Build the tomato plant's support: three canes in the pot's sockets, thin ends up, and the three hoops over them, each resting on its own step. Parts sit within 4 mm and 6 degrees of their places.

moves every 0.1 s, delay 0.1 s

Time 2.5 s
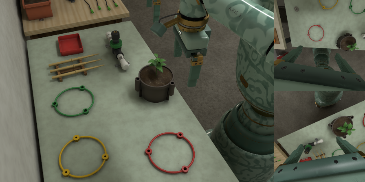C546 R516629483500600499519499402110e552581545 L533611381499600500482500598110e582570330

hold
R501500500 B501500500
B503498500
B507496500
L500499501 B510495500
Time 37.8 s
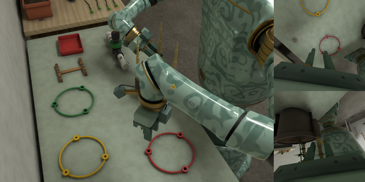C546 R525667462575556465542501591028e516641546 L512649357500600500550500587028e571601315

R482487508501501501500
R472485508502502503500
R465486504503504505500
R456489497505509509500
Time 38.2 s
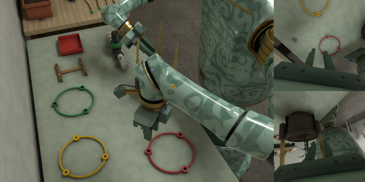C546 R515661465572559464544500590024e514636547 L512649357500600500550500587028e571601315

R449494490508512514500
R447500485511514516500
R448504480512515517500
R451509477514516517500
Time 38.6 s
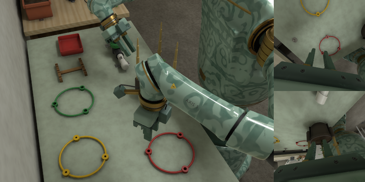C546 R493660460551577462560499580024e507628541 L512649357500600500550500587028e571601315

R453514474515516517500
R456519472516516517500
R460525473517516516500
R464530475517515514500
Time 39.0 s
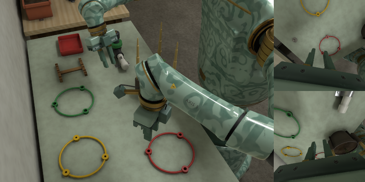C546 R473667448523593473578499563024e500623526 L512649357500600500550500587028e571601315

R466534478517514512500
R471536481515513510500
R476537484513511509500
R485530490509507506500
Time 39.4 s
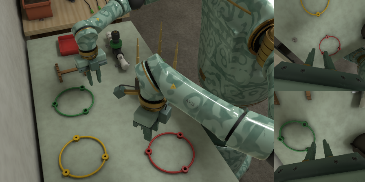C546 R459682439505600494589499546024e498623504 L512649356500600500550500587028e571601315

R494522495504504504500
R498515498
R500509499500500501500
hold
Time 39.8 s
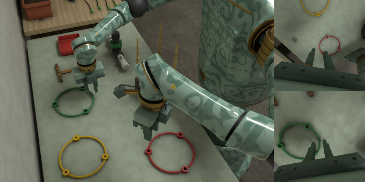C546 R456691437500600500591500541024e500626494 L512649357500600500550500587028e571601315

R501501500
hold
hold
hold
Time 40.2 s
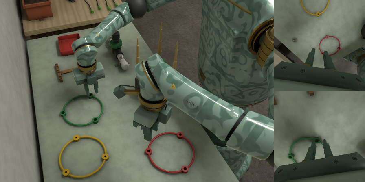C546 R456692437500600500591500541024e500626493 L512649357500600500550500587028e571601315

hold
hold
R506497494
R513495488
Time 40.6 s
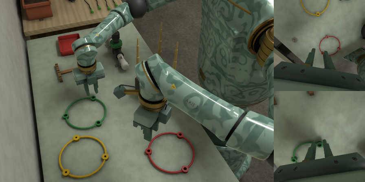C546 R456692437500600500591500541024e500626493 L512649356500600500550500587028e571601315

R518496483500499500500
R519499481
R515502485500499500500
R510503490
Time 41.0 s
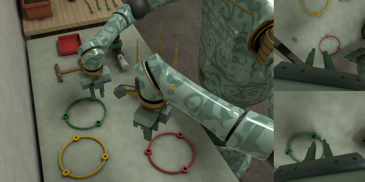C546 R463691429500600500591500542024e501627491 L512649356500600500550500587028e571601315

R506502494
R504501496
hold
hold
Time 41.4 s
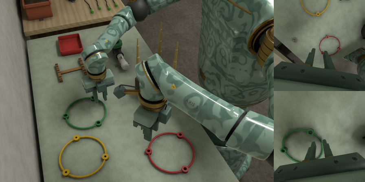C546 R466692427500600500591500542024e502627489 L512649356500600500550500587028e571601315

hold
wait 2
R507502494
R512506488501499500500
R509510490
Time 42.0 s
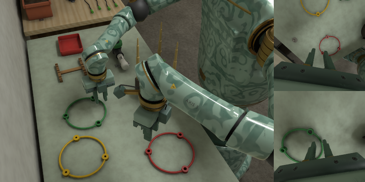C546 R467692426500600500591500542024e502628488 L512649357500600500550500587028e571601315

R504511496500500500500
R501509500
R501506500
hold
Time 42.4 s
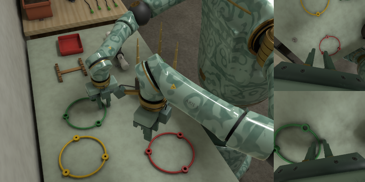C546 R469697423500600500590500543024e504630485 L512649357500600500550500587028e571601315

hold
R500500500500500500476
hold
hold
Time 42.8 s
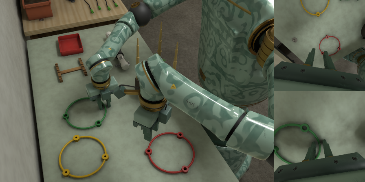C546 R469697423500600500590500543020e504630485 L512649356500600500550500587028e571601315

hold
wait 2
R501488501
R501474501500498500500
R502461502500494500500
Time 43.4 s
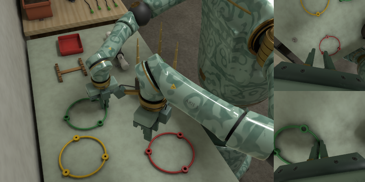C546 R469696423500600500590500543007e503630486 L512649356500600500550500587028e571601315

R503453505500489500500
R505450507500484499500
R506450508500480499500
R507450510501478499500
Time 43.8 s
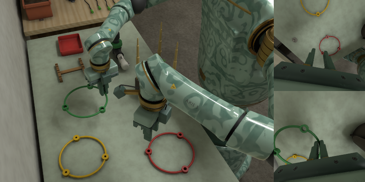C546 R471676425500600500582500557007e498619492 L512649356500600500550500587028e571601315

R508450511501476499500
R509449511500474500500
R510450512500475500500
R510451512501476499500
